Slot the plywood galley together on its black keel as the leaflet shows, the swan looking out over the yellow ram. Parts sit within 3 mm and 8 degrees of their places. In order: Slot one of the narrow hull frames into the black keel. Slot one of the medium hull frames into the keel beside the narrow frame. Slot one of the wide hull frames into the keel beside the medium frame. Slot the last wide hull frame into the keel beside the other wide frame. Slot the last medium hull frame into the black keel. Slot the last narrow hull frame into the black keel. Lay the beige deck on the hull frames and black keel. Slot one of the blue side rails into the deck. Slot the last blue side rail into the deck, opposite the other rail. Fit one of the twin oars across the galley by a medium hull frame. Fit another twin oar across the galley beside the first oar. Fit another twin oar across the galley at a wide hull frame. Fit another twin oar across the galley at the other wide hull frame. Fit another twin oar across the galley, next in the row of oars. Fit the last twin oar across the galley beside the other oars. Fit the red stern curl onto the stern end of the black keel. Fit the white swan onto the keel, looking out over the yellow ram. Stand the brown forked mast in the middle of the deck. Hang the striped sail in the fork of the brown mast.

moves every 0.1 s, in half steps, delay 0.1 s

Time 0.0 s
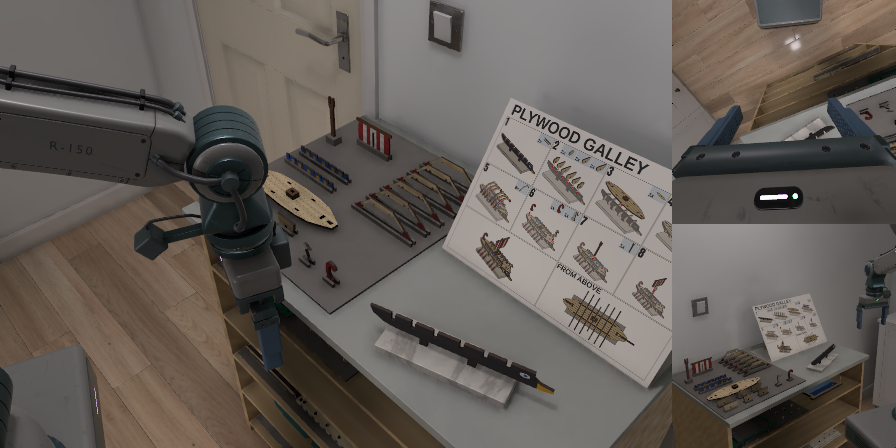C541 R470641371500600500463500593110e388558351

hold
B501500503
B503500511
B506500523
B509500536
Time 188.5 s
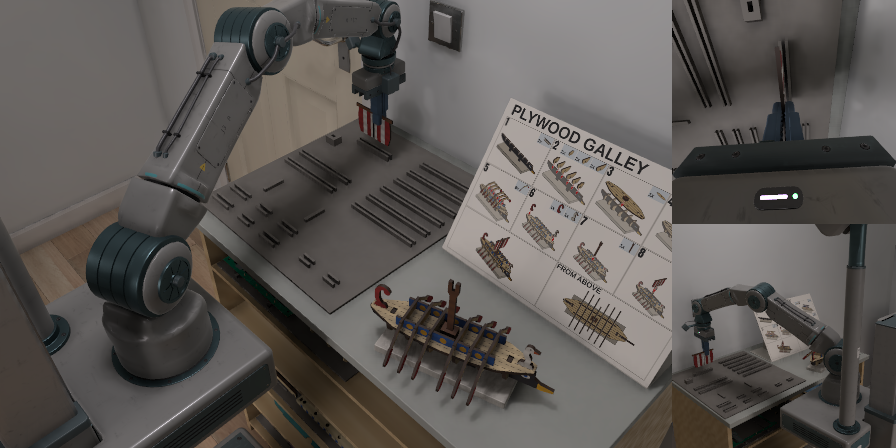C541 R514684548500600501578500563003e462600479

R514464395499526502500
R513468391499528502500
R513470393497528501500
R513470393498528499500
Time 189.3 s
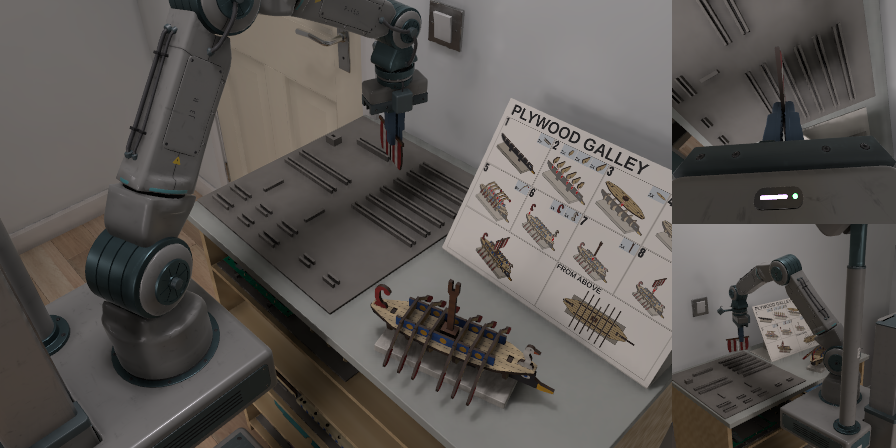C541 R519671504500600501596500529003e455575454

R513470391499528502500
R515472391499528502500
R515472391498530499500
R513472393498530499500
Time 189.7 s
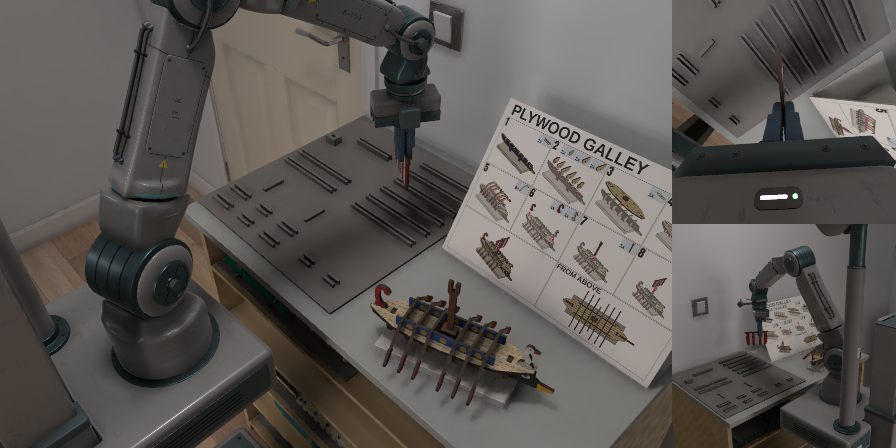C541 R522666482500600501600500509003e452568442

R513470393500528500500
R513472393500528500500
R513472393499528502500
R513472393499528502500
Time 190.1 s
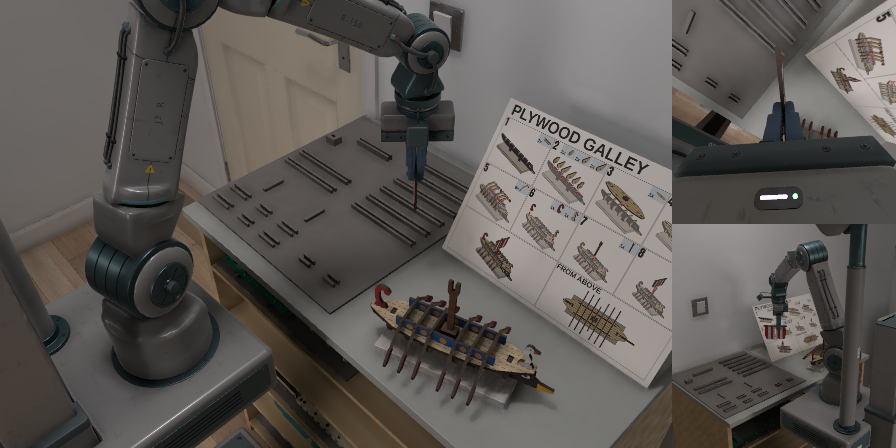C541 R525660460500600501599500488003e448564432

R513470391500528500500
R513472391498528499500
R513472393498528499500
R513472393500528500500
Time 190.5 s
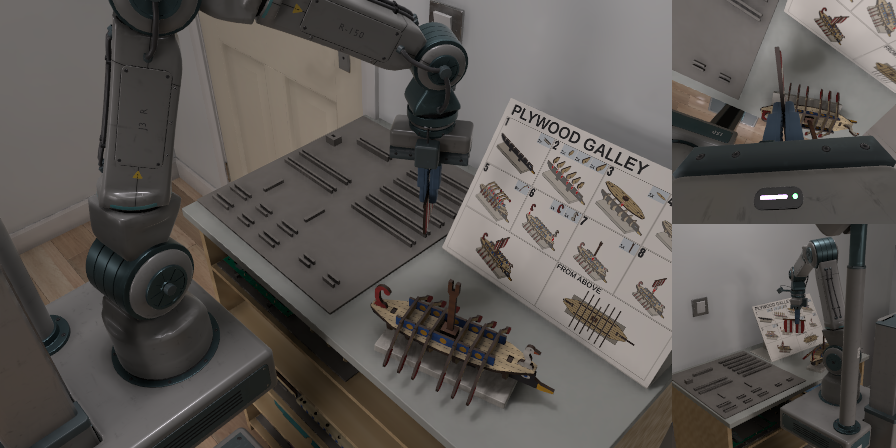C541 R527654437500600501595500468003e446562424

R513474391500528500500
R513480393500528500500
R512494403499522502500
R511508418499514502500
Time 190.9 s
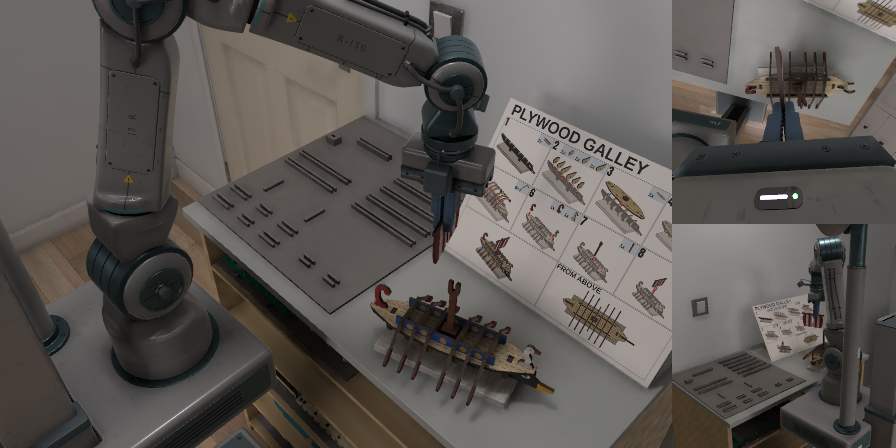C541 R530649415501600501587500450003e448562420

R508520449498506499500
R502524479
R499516497
R500506500
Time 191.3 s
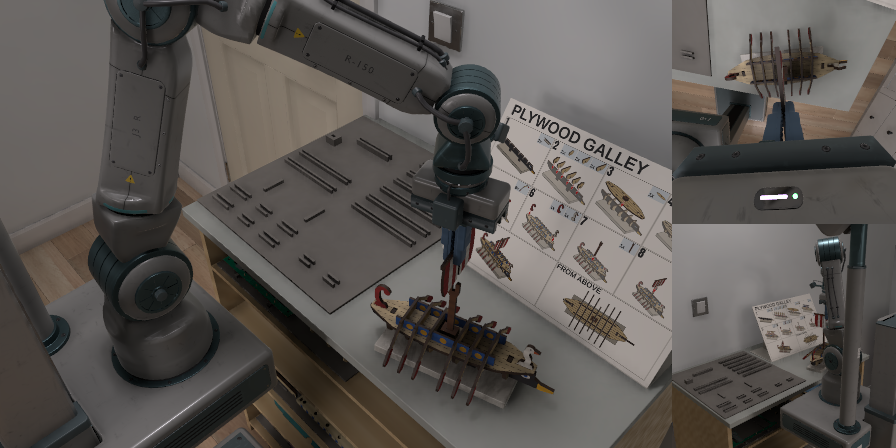C541 R531653406500600500585500447003e450562420

hold
hold
R499500502
R499504502
R499508502501500503500
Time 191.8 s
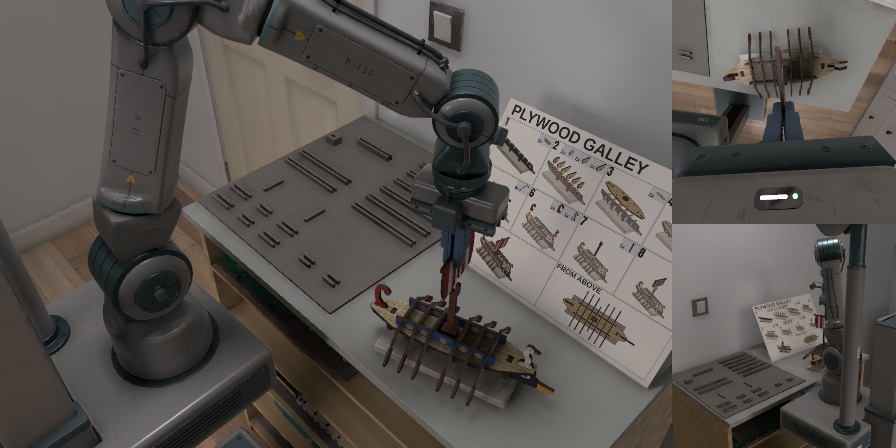C541 R531653406500600500585500447003e450562420

R499510502
R500510500
R498512499
R500512500
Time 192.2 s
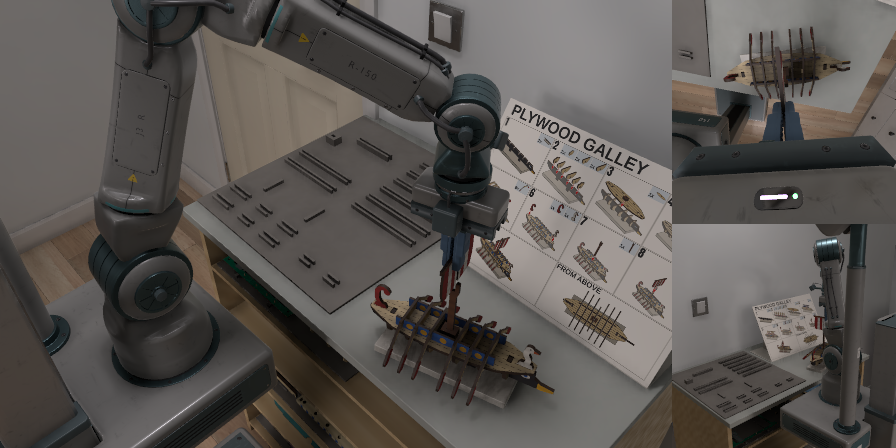C541 R531655406499600501585501447003e452563421

R500512500
R500510500
R498510499
R501510498
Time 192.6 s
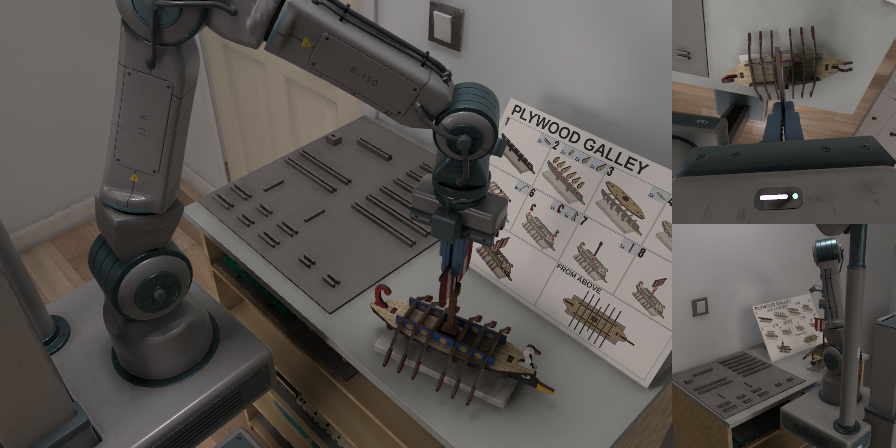C541 R531658406499600501585501447003e453563421

R501510498
R500510500
R497512501
R500512500
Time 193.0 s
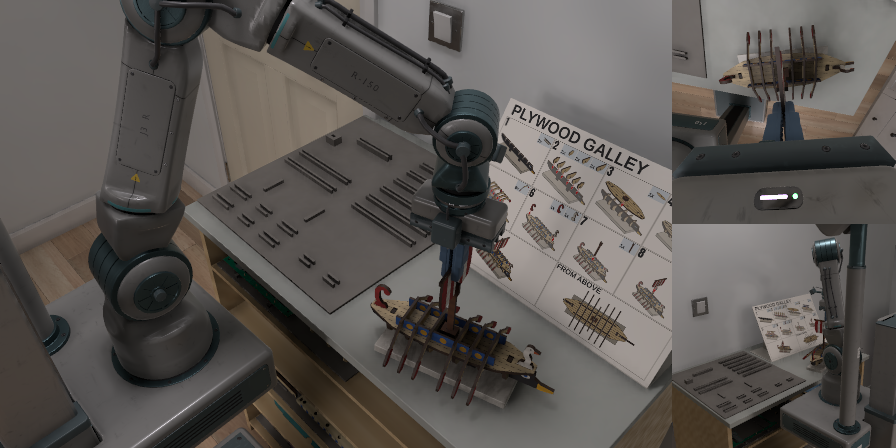C541 R531660406499600501585501447003e454564422

R500510500
R500510500
R500510500
R500512500
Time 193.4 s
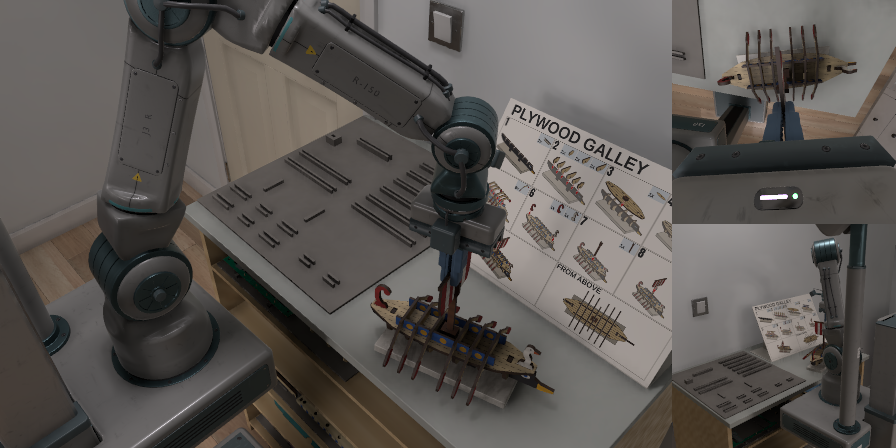C541 R531662406499600501585501447003e455564422

R500512500
R500510500
R500510500
R500510500
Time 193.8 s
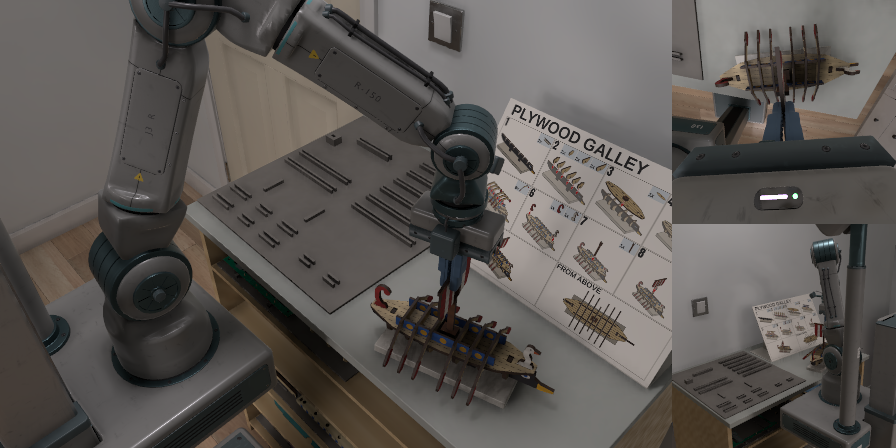C541 R531665406499600501585501447003e456565423

R500510500
R500510500
R500512500
R500512500
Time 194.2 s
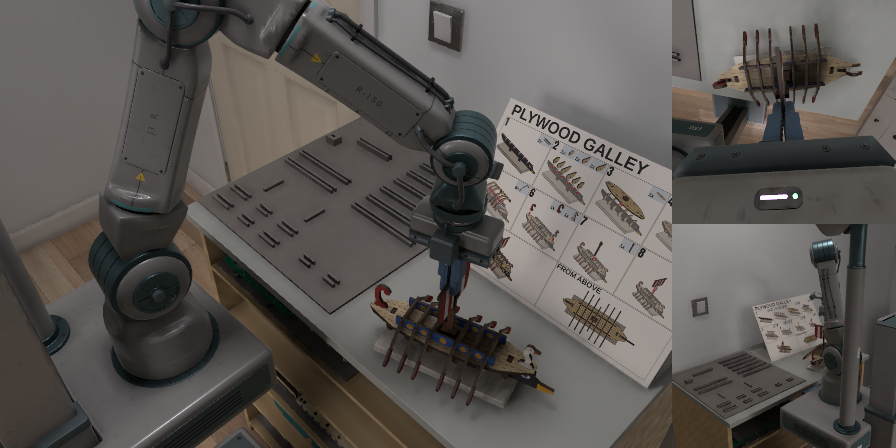C541 R531667406499600501585501447003e457565424

R500510500
R500510500
R500510500
R500512500
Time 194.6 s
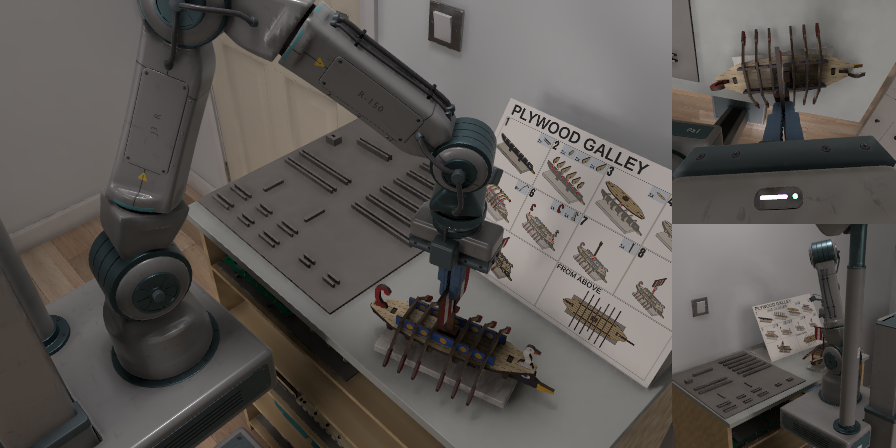C541 R531669406499600501585501447003e458566424

R500512500
R500510500
R500506500
hold
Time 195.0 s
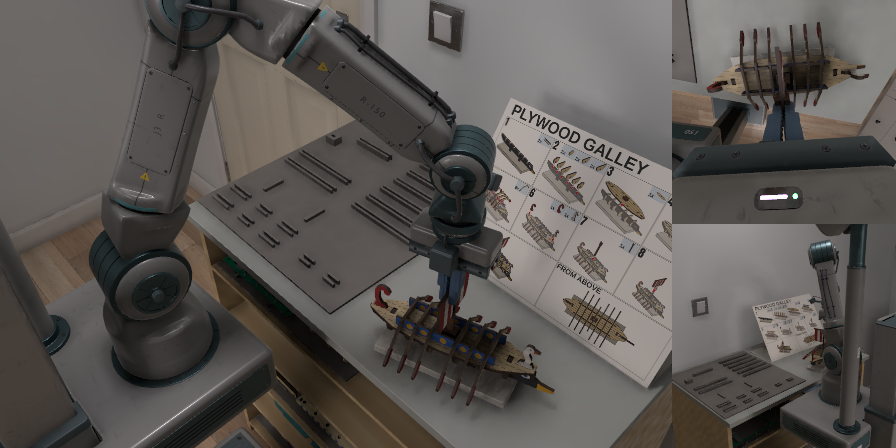C541 R531671406499600501585501447003e459566424

hold
hold
R500500500500500500510
hold
hold
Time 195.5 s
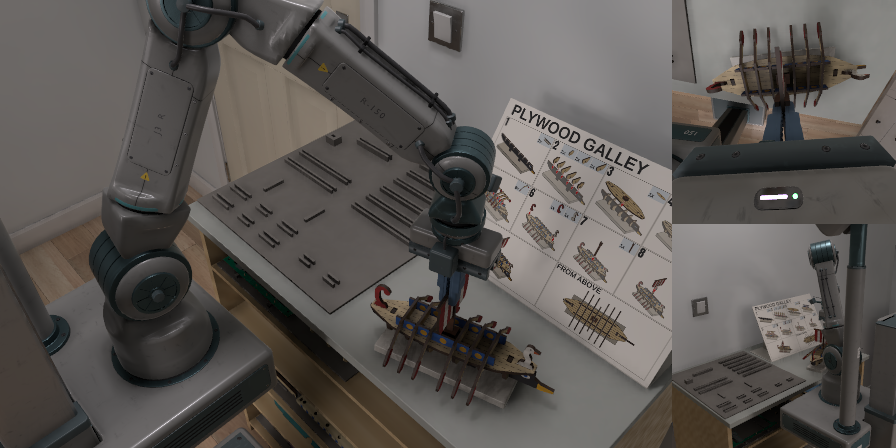C541 R531672406499600501585501447013e459566424

hold
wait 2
R500488500
R500476500
R500468500
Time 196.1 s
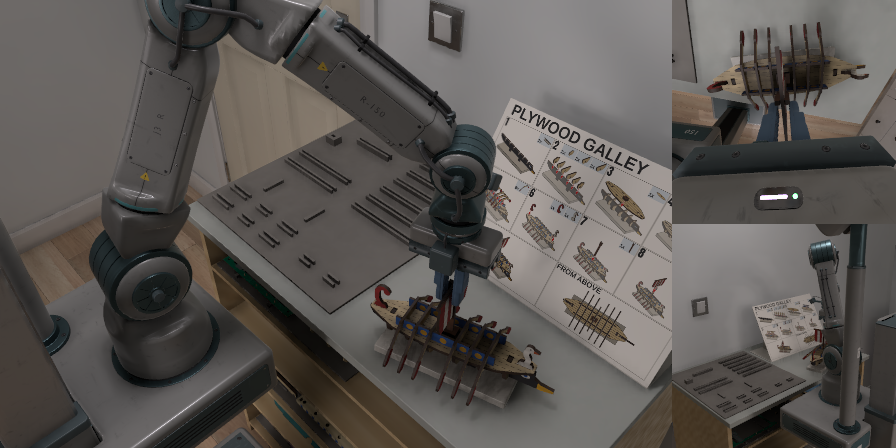C541 R531669406499600501585501447013e458566424

R498464499500500500540
R494456500500500500540
R485448500500500500540
R465440501500500500528
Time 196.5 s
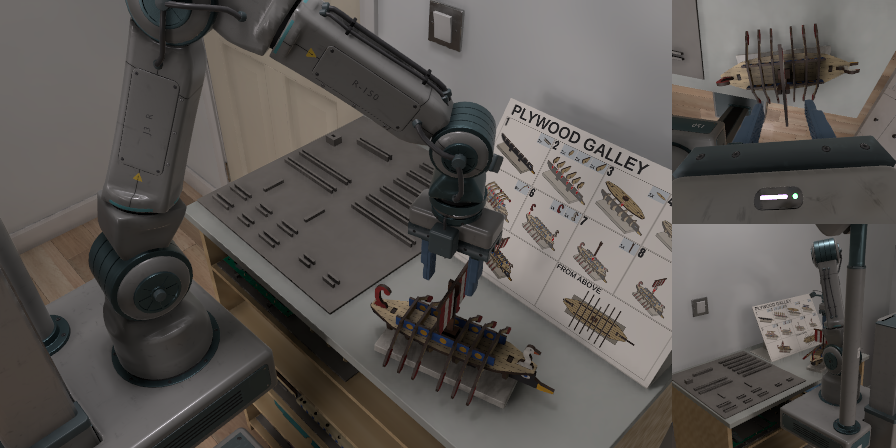C541 R530660406500600501585501447062e452563421

R443440502
R423452502
R413464500
R413476500
